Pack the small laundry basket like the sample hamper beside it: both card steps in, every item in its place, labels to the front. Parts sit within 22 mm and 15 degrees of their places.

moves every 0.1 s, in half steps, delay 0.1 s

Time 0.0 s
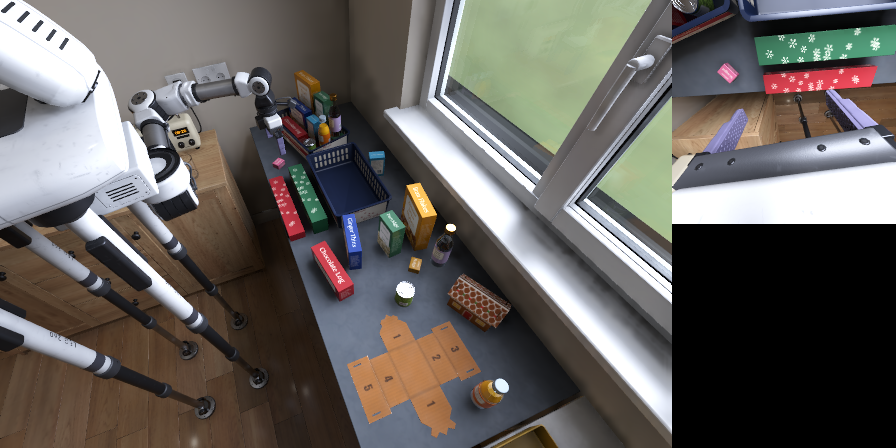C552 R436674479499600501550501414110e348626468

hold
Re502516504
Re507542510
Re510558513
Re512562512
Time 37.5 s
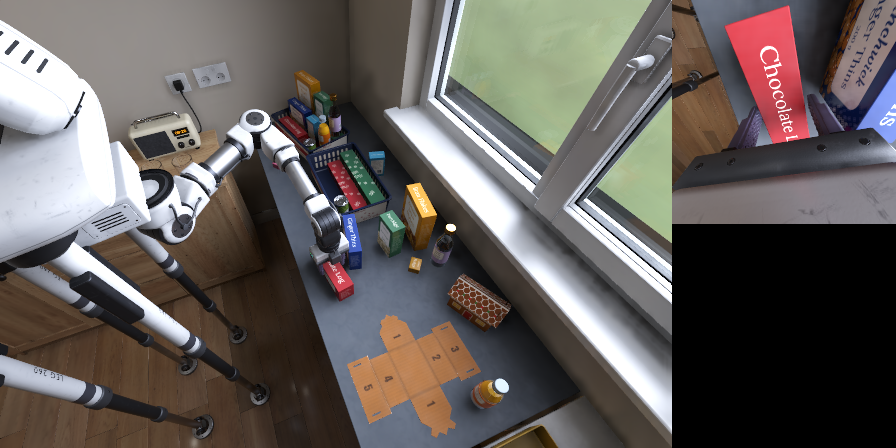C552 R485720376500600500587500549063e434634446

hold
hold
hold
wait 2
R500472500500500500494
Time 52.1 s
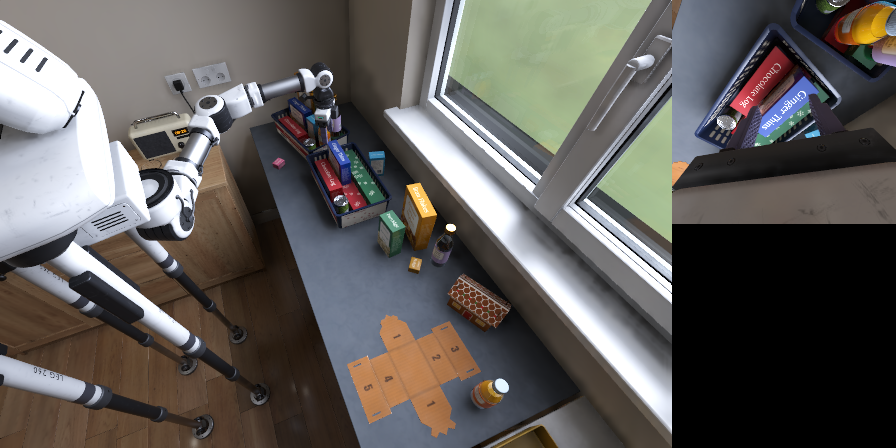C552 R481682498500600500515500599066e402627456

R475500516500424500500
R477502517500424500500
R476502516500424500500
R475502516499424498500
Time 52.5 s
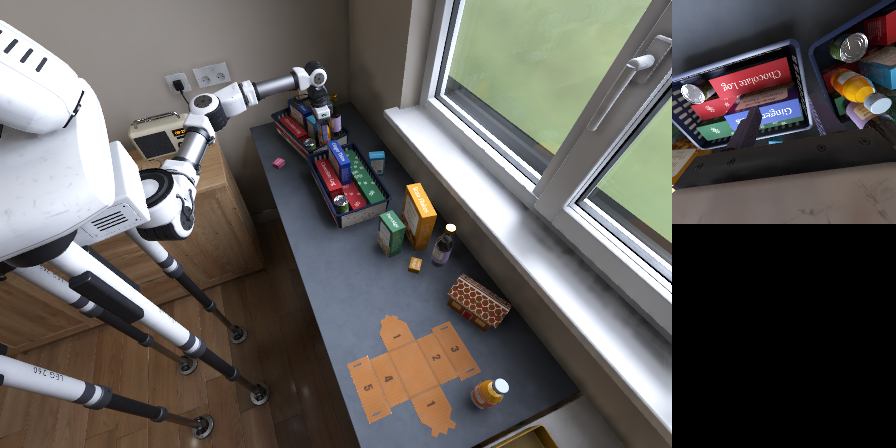C552 R476682502500600500461500592066e398626457

R476502516499426498500
R476502516498426501500
R475502516498424501500
R475502516500424500500
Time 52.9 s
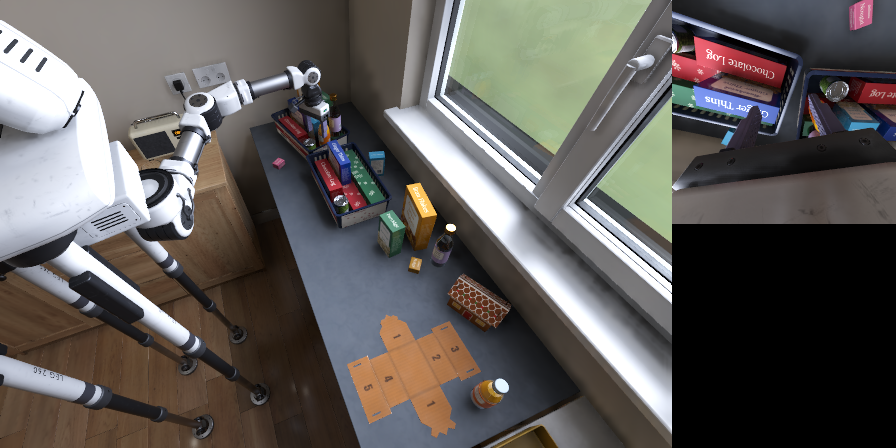C552 R470682505500600500418500557066e395625457

R476502516500424500500
R476502516500424500500e490502502
R477502517498426501500
R476504516498426501500
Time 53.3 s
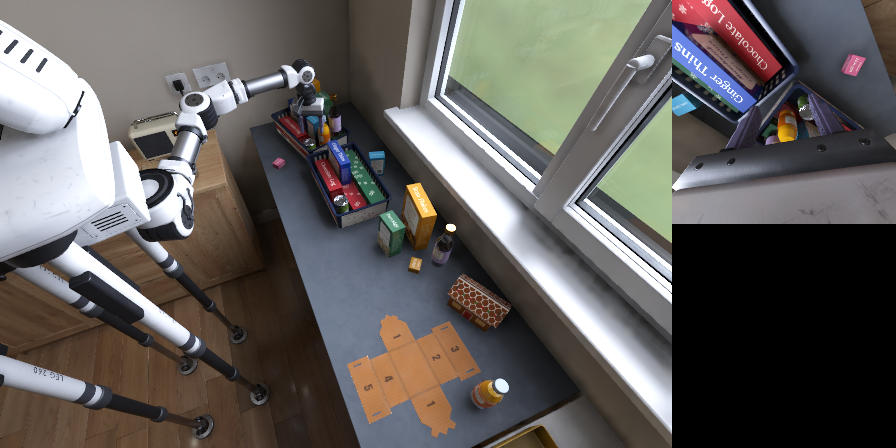C552 R465683508500600500400500505066e392624457

R476502516500424500500
R475502516500424500500
R475502516500424500500
R476502516500424500500
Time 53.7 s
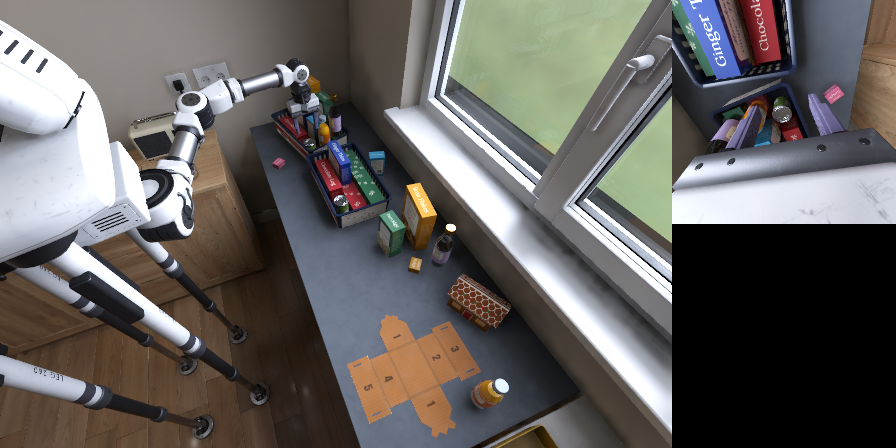C552 R460683512500600500413500451066e389624457

R476502516500426500500
R475502518499426498500
R475502518499424498500
R476502516498424501500
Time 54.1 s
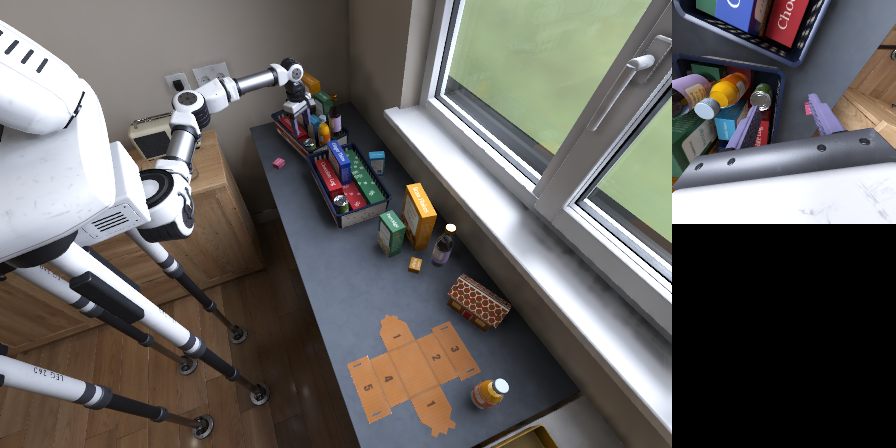C552 R455684515500600500451501413066e387623456

R476502514498426501500
R476502516500426500500
R476502516500426500500
R482502513500438500500
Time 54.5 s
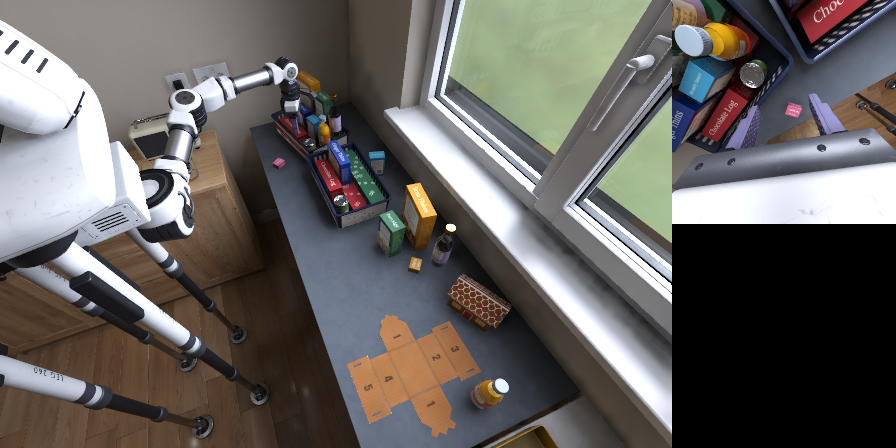C552 R450684519500600500505500400066e385622456

R485502509500456500500
R492500506500476500500
hold
hold
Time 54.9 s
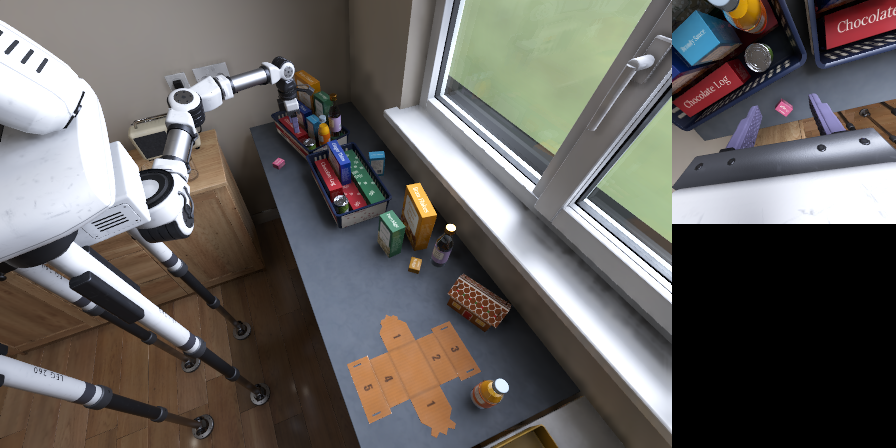C552 R447684520500600500532500405066e384621456

hold
B504500497
B515500487
B530499473
B544497460
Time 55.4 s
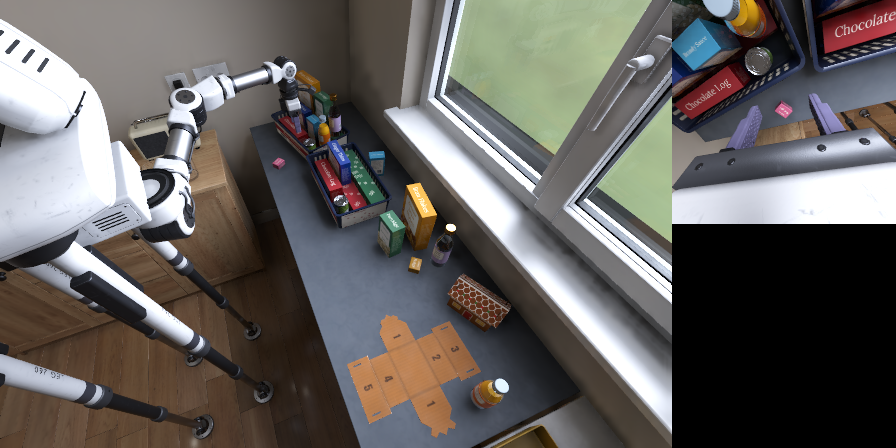C552 R451684520500600501531500405066e388621456

B553496452
B557495448
B557495449
B551496454
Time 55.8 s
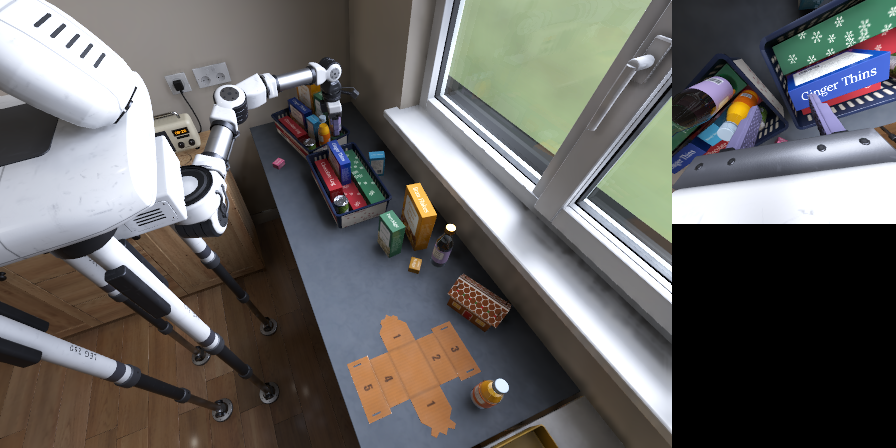C552 R494685512500600500518500402066e422621457

B540497463
B526498476
B511500490
hold
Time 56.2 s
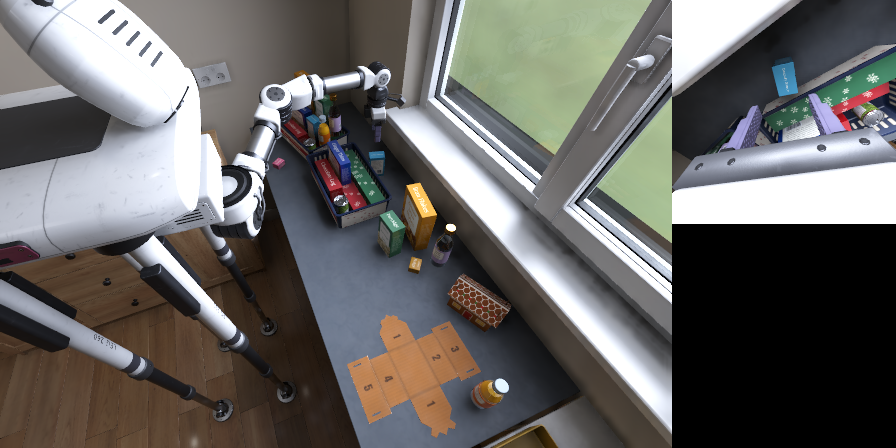C552 R529685500500600500506501400066e452621454

hold
hold
hold
hold
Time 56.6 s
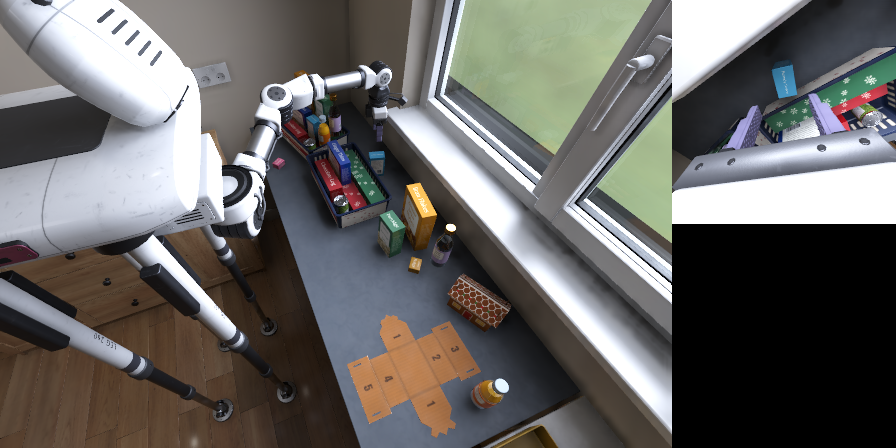C552 R529684500500600501506501400066e452621454

hold
hold
R502526499
R502556499
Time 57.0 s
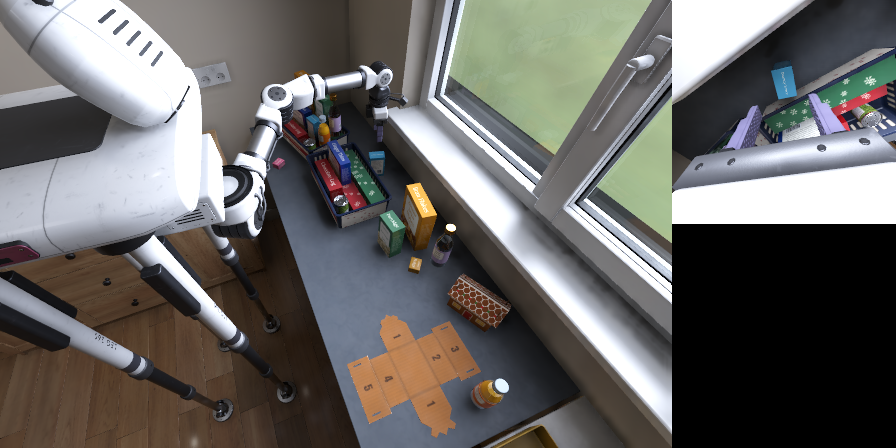C552 R529685500500600501506501400066e452621454

R502584499500502500500
R502598499
R503596496
R502584499500500500485
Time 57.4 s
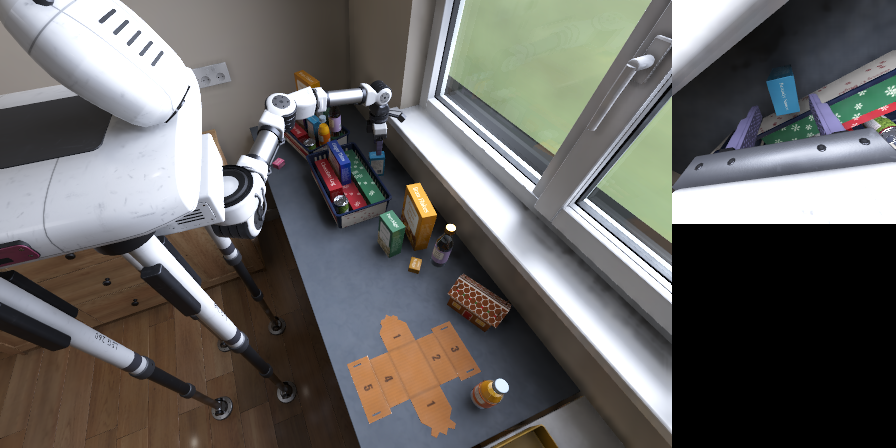C552 R530703500500600500505500400066e452628456

R500566500
R498548501
R500526500
hold
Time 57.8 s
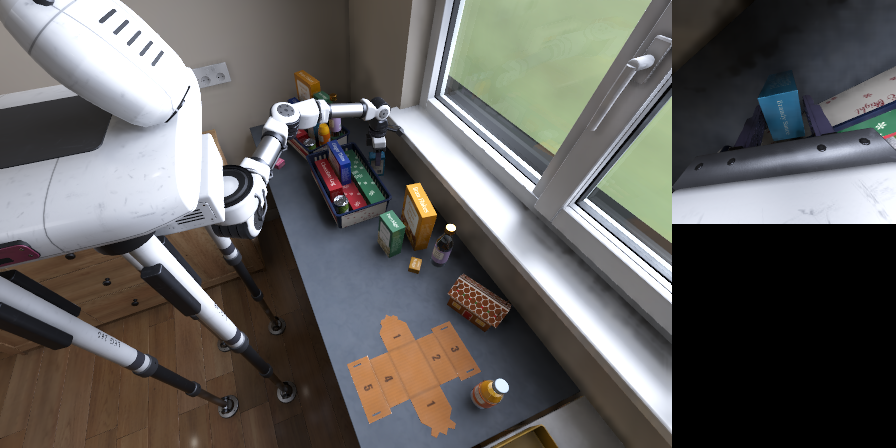C552 R530716500500600500505500400051e453636456

hold
R500498500500500500488
hold
hold
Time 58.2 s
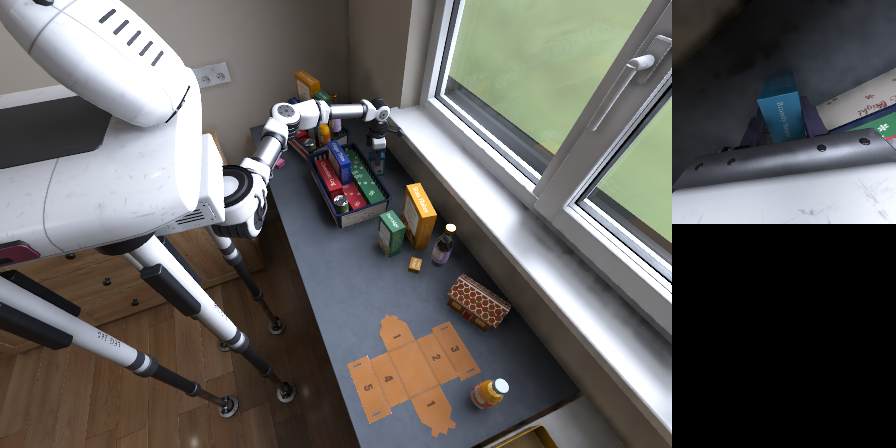C552 R530716500500600500505500400042e454636456

hold
R502500499500500500497
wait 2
R500474500500500500494
R500446500
R500414500
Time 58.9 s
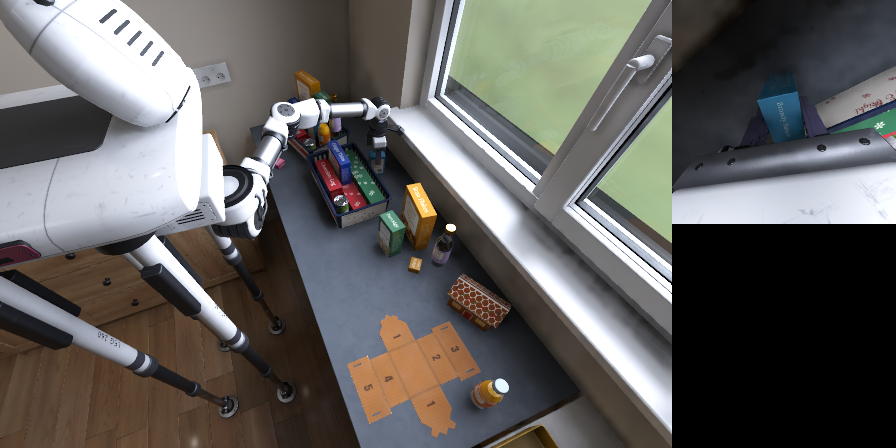C552 R530713500500600500505500400041e454636456

R499396498500502500500
R497388499500506500500
R496392495500514500500
R490412489500536500500
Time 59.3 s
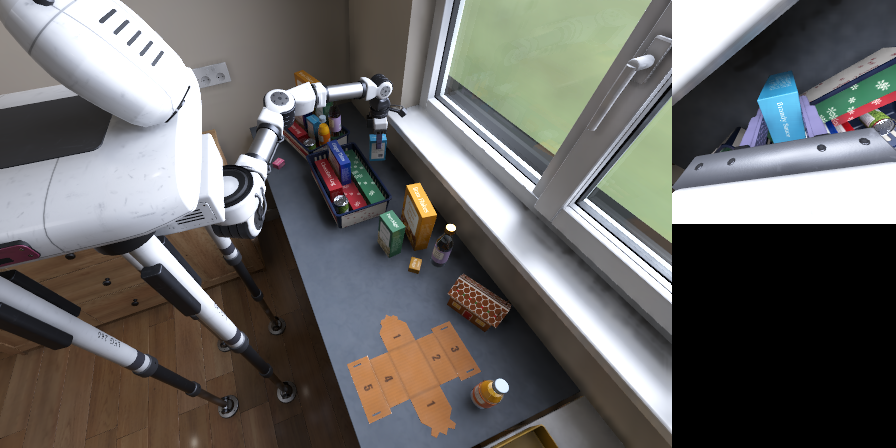C552 R530692500500600500502500400041e452625455

R487436482500560500500
R485460478500570500500
R484474479500572500500
R484480479500572500500
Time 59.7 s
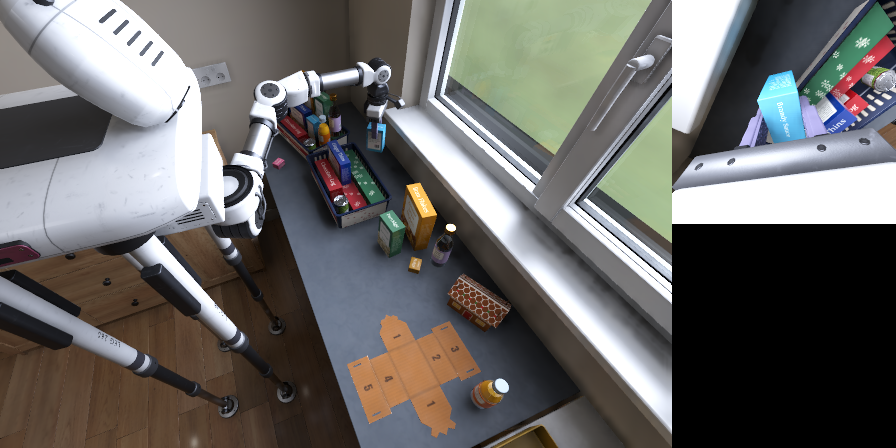C552 R527679496500600500460500408041e448618454

R484482479502572499500
R484486476502572499500
R485490478500572500500
R485490478500572500500
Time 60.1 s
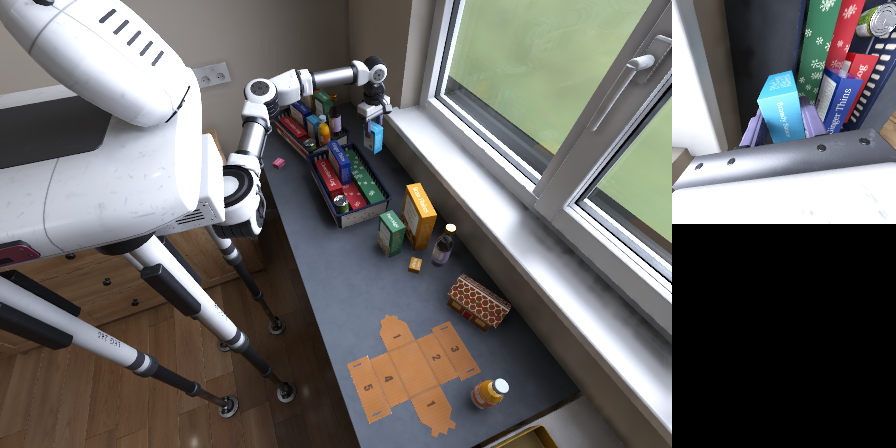C552 R524676491500600500419500441041e442617455

R485490478500572500500
R483490477500572500500
R483490477500572500500
R484490479500572500500
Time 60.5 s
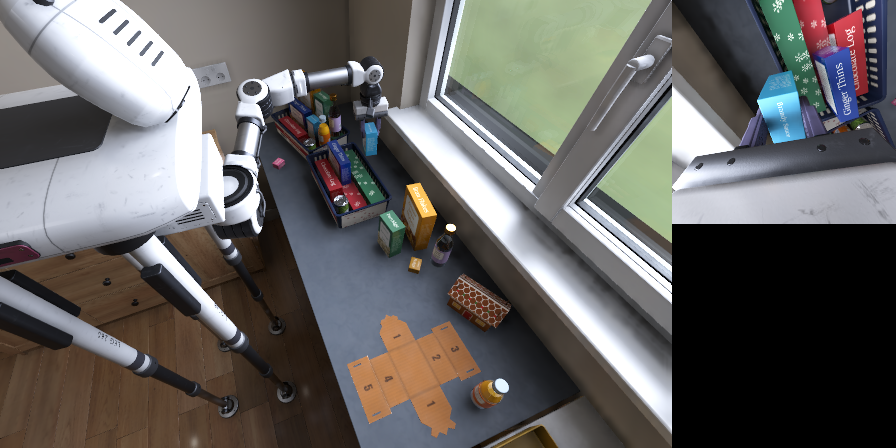C552 R520675486500600500400500491041e437617455

R484490479502570499500
R485490478502572499500
R485490478500572500500
R485490478500572500500
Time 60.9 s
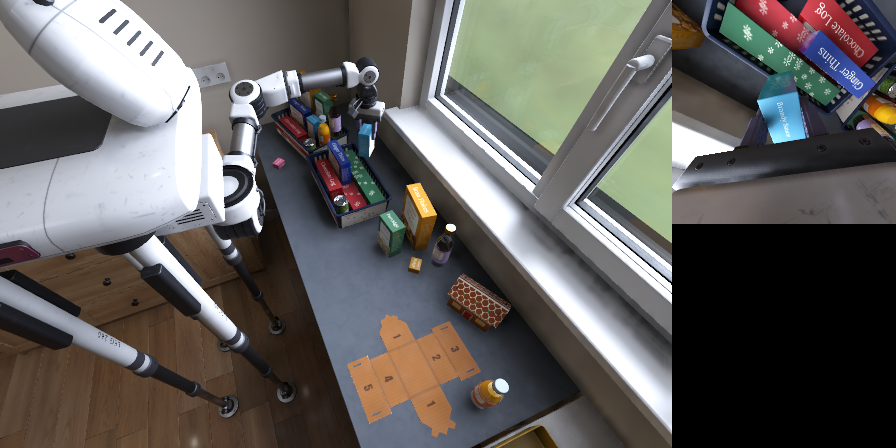C552 R517673482500600500410500543041e431617455

R484492479500572500500
R483490477500572500500
R483490477500572500500
R485490478500572500500
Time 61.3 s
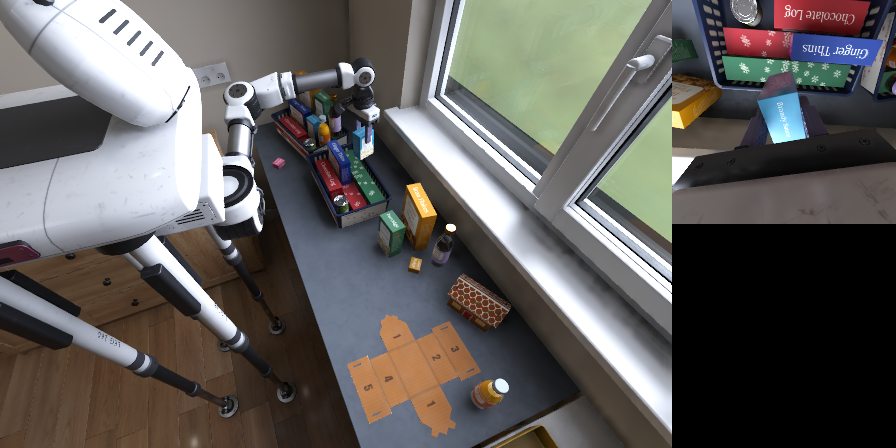C552 R514671477500600500444500583041e427618455

R485490478500572500500
R484490479500570500500
R484490479500570500500
R485490478500572500500
